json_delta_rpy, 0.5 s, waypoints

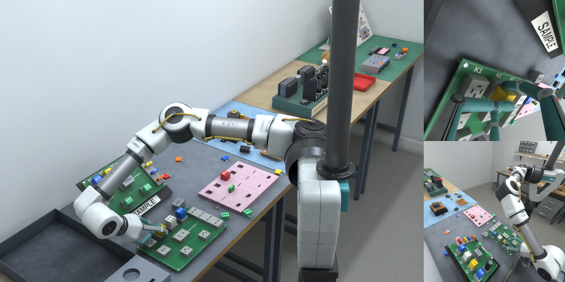R 493 -200 35, -35 -63 -70, -34 -61 72, 34, tips 0 29 180, 19 10 204, -17 11 203. Base. Camera 147 977 1118, 12 -85 -52, -99 -13 -2

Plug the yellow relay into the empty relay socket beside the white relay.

{"arm": {"position": {"x": -2.2, "y": -1.9, "z": 14.7}, "rotation": {"roll": 0.6, "pitch": -0.1, "yaw": 0.1}, "grip": 0.05, "thumb": {"thumb_x": 0.0, "thumb_y": -22.9, "thumb_z": 12.8}, "index": {"index_x": -13.8, "index_y": -4.5, "index_z": -4.1}, "middle": {"middle_x": 12.9, "middle_y": -3.5, "middle_z": -3.1}}, "base": {"forward": 0.1, "left": 0.0, "turn_left": 0.0}}
